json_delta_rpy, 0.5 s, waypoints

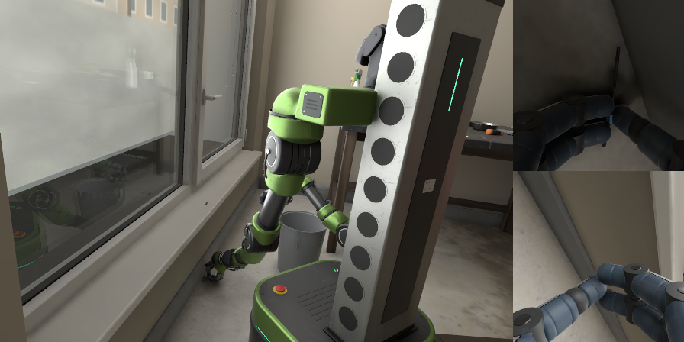R 597 -92 364, 77 31 -56, 52 21 83, 0, tips 0 -3 144, 12 7 142, -12 7 142. L 626 142 8, 39 10 -92, 88 24 40, 0, tips 0 18 146, 12 2 139, -12 3 139. Camera -583 794 967, 78 -55 -29, -55 -83 10

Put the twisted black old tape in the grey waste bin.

{"right": {"position": {"x": 0.1, "y": 0.2, "z": 0.0}, "thumb": {"thumb_x": 0.0, "thumb_y": 2.3, "thumb_z": -1.0}, "index": {"index_x": 0.0, "index_y": -1.8, "index_z": -0.8}, "middle": {"middle_x": 0.0, "middle_y": -1.2, "middle_z": -0.6}}, "left": {"position": {"x": -2.4, "y": 0.2, "z": 1.1}, "rotation": {"roll": -0.2, "pitch": 0.5, "yaw": 0.0}, "thumb": {"thumb_x": 0.0, "thumb_y": -7.5, "thumb_z": -2.6}, "index": {"index_x": 0.0, "index_y": 0.5, "index_z": -0.2}, "middle": {"middle_x": 0.0, "middle_y": -1.0, "middle_z": 0.0}}}
